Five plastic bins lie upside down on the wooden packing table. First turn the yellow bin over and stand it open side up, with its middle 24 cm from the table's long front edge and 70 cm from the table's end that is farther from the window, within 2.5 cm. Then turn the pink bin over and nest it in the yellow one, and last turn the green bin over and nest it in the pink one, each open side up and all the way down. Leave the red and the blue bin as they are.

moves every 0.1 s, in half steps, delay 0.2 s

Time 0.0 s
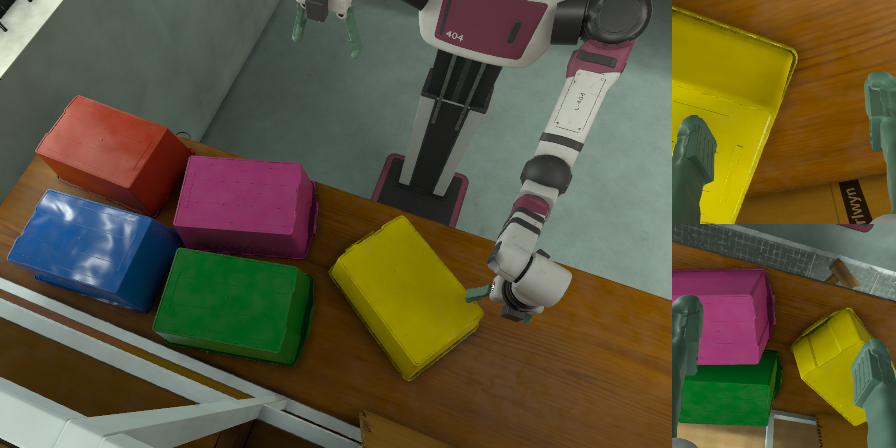C569 R495654397500600500594500465100e485589455 L581721288500600500594500465100e599685344

hold
L498496487492504499500
L493492470479512494500
L491488460471518491500
L490486456467518490500
L488484455467518490500
L487486457469520490500
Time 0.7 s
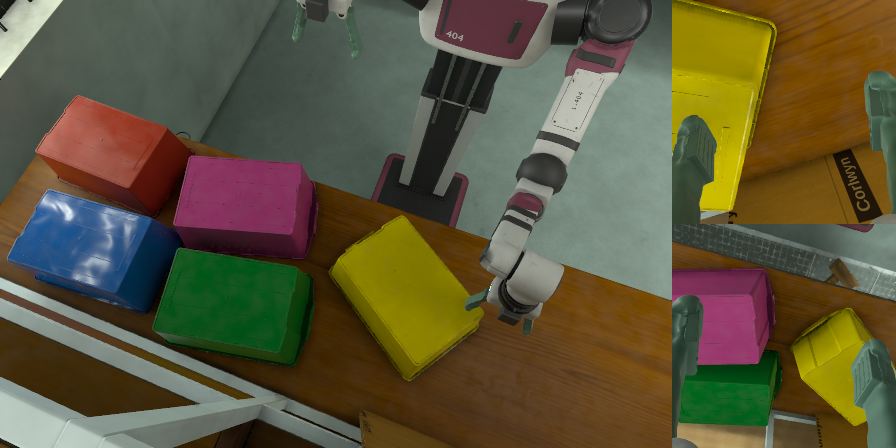C569 R495654396500600500594500465100e485589455 L579719280504598481589487456100e596685345

L485484457470520489500
L485484457468518488500
L483482458468518488500
L485480461470520487500
L482478462470520487500
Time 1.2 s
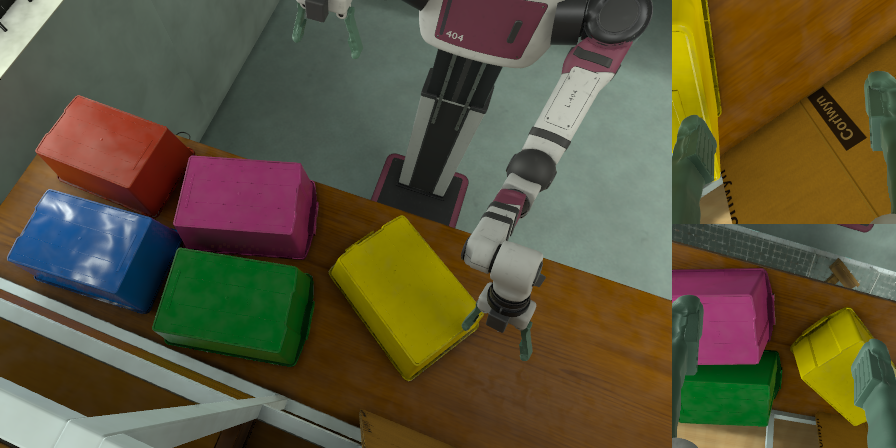C569 R495654397500600500594500465100e485589455 L575714268509586450576462447100e592686348

L480476462470520487500
L480476464472520487500
L480472464472520487500
L480472466470520485500
L479472468470520485500
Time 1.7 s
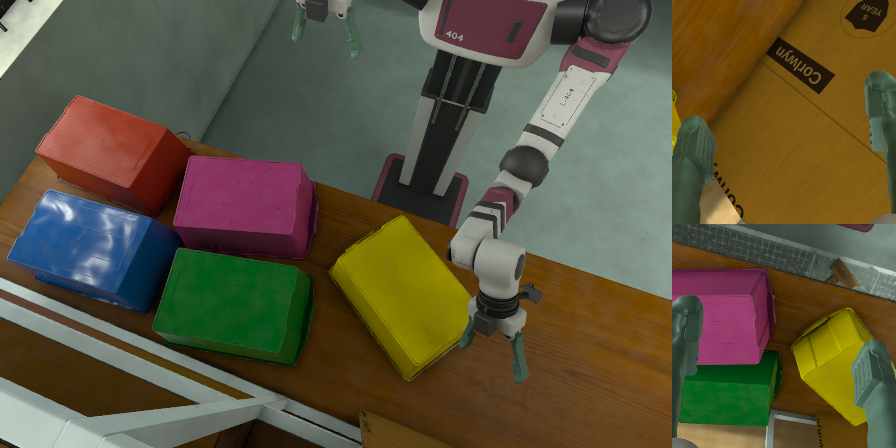C569 R495654397500600500594500465100e485589455 L570708258508571430561441447100e590686350

L479472470472520485500
L479470472472522485500
L478468474472522485500
L478470476475520483500
L478470476475520483500
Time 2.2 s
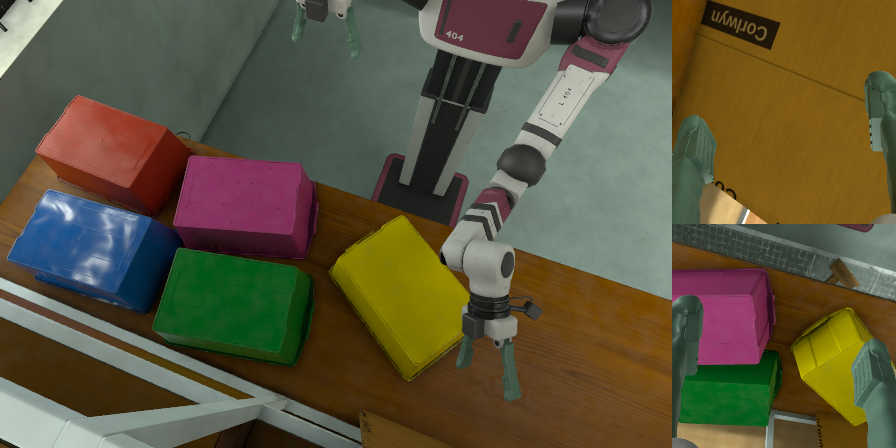C569 R495654397500600500594500465100e485589455 L564700250501549413540420455100e589686350

L478470478475522483500
L479470480475524483500
L481470482475522483500
L480472486475522483500
L480472488475524483500
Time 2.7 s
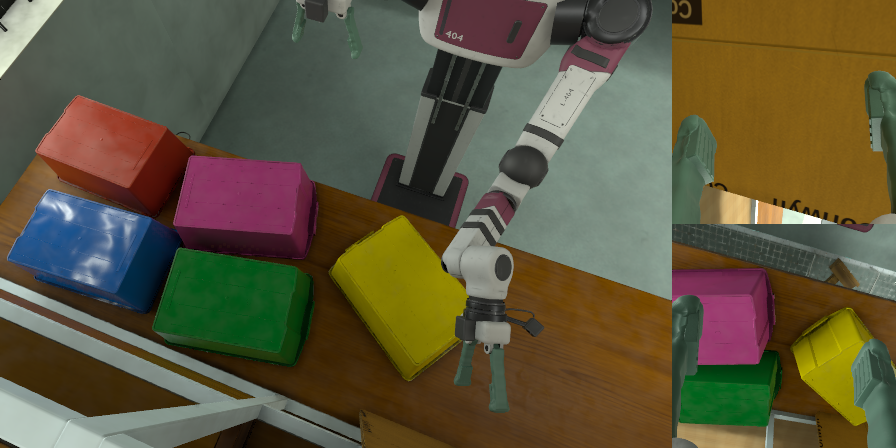C569 R495654397500600500594500465100e485589455 L558692244489528405518406470100e590686349

L482474489477524482500
L481474491477522482500
L481474495477524482500
L483474495479524480500
L484474497479524480500
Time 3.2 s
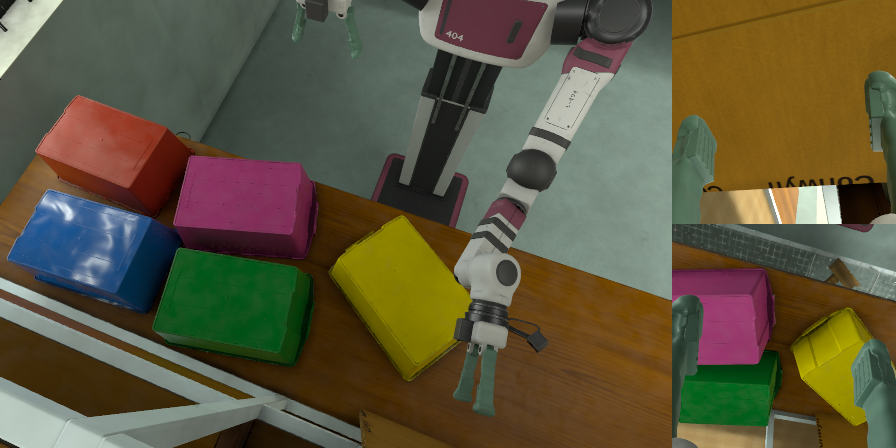C569 R495654397500600500594500465100e485589455 L552684241472510405496401491100e594686347

L486474501479524480500
L489480506483522483500
L491484506484520485500
L491486506486518485500
L493486507485518483500
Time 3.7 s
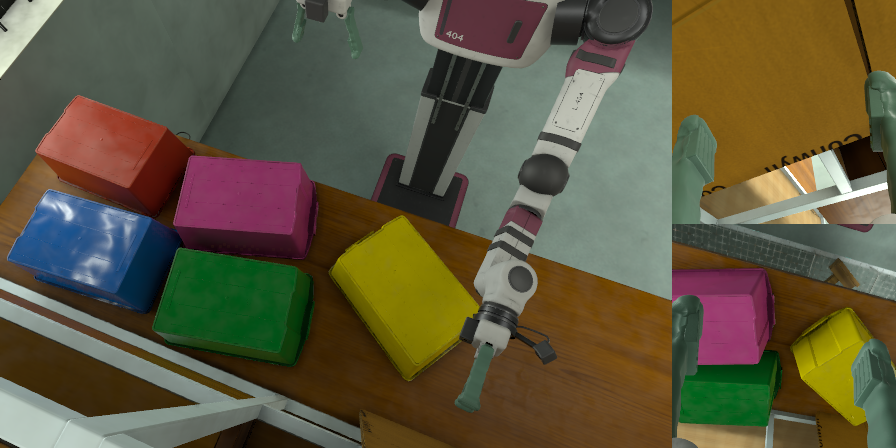C569 R495654397500600500594500465100e485589455 L548678242453501412479403511100e599685344

L492484511483522481500
L491484517483524479500
L494484521484524477500
L494486521484524477500
L494486523484524477500
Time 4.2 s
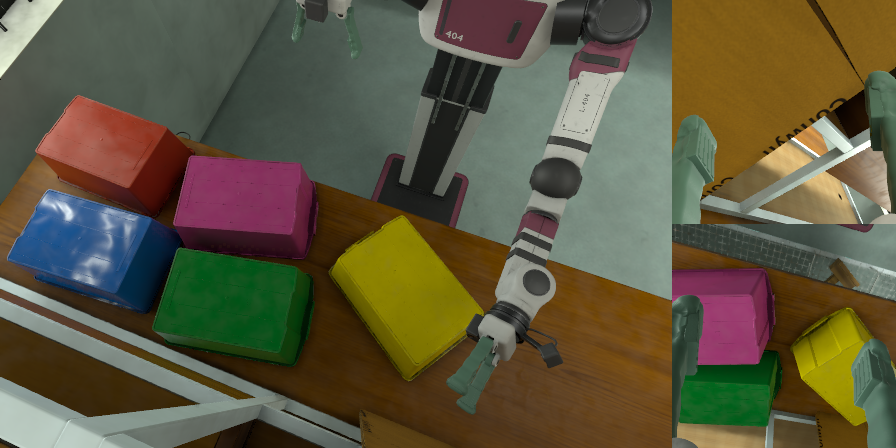C569 R495654396500600500594500465100e485589455 L546674245437499423465412530100e605684342

L491486527484524477500
L491488527484524475500
L491490527484524475500
L493490529486524475500
L496494524491518482500
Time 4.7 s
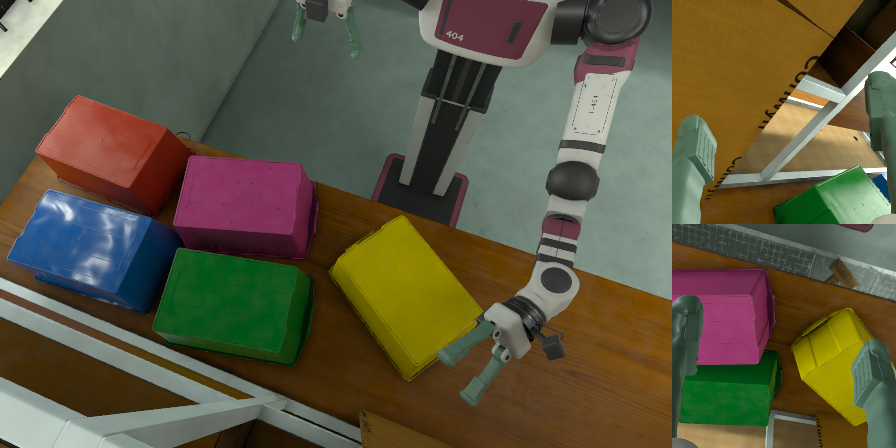C569 R495654397500600500594500465100e485589455 L543671252422505438455427552100e611682339

L498498510495508491500
hold
hold
L500500500
R500506500e500508500 L500506500e500506500
R502518500e500518500 L502518500e500518500
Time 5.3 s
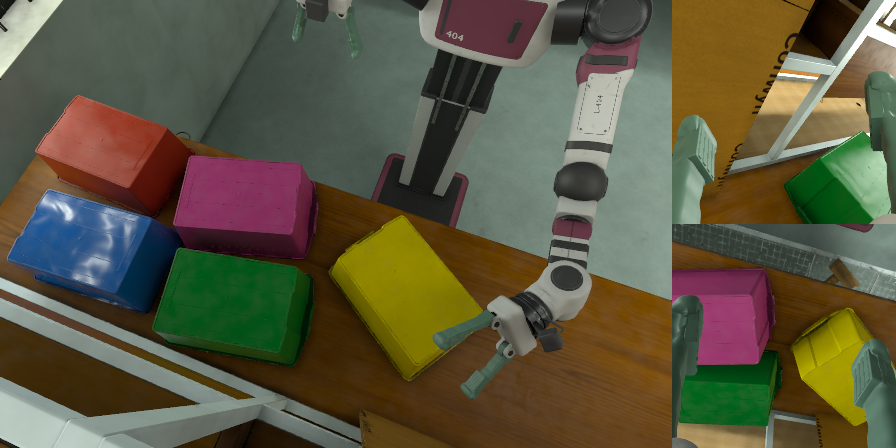C569 R495654397500600500594500465100e485589455 L543671255417509444453434559100e612681338

R502532500e500532500 L500530500e500530500
R500542500e500540500 L500540500e500540500
R498550500e496544499 L500550500e498544502
R498548500e496542497 L500550500e498542502
R500542500e500540500 L500544500e498540500
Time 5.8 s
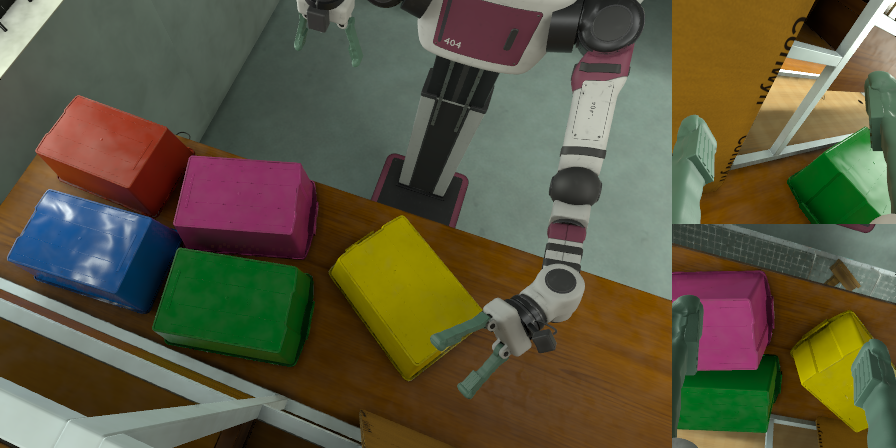C569 R495664397500600500594500465100e485597455 L543680255417509444453434559100e612690338

R502538500e502540500 L500540500e498540500
R502540500e500542500 L500540500e498540500
R500540500e500542500 L500540500e500540500
R500540500e500542500 L500540500e500540500
R500540500e500542500 L500540500e500540500
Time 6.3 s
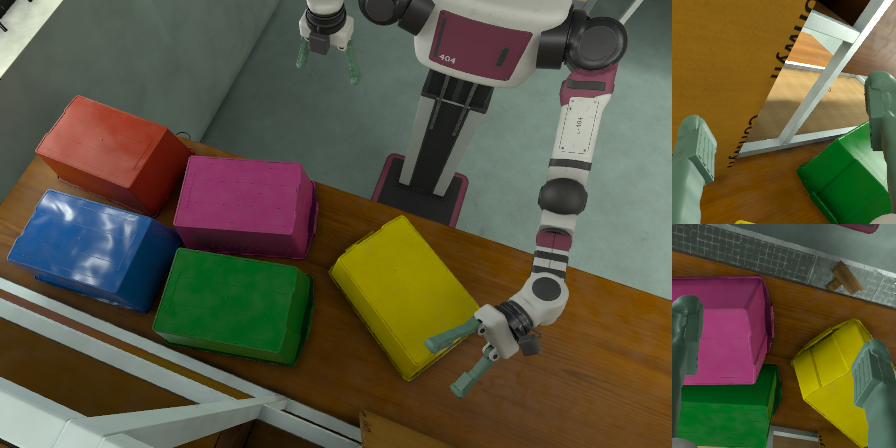C569 R495674397500600500594500465100e485608454 L543691255417509444453434559100e612701338

R500540502e500542500 L500540500e500540500
R500538502e500540502 L500538500e500540500
R500540500e500540500 L500540502e500540500
R500540500e500540500 L500538502e500540500
R500540500e500540500 L500540500e500540500
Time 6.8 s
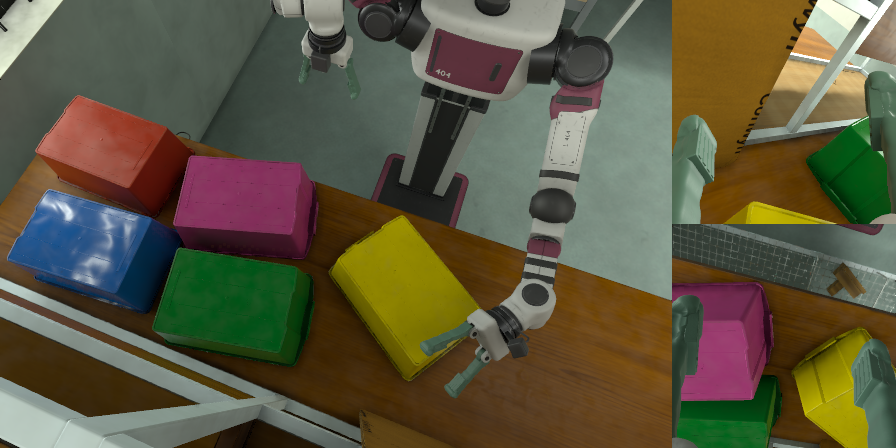C569 R495685397500600500594500465100e485620455 L543702255418509444453434559100e612712338

R500538500e502540500 L502538500e500538498
R502532500e504538503 L502532500e500536498
R502520500e506532503 L500522500e501528496
hold
hold
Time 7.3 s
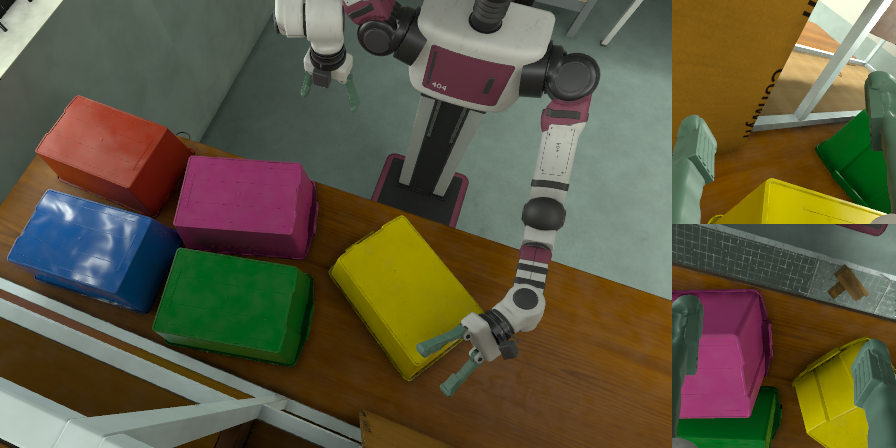C569 R495695397500600500594500465100e485630455 L543712255417509444453434559100e612722338

hold
hold
R500502500
R498502500500502498500 L500502502498502498500
R488502500499512492500 L494504511494508489500
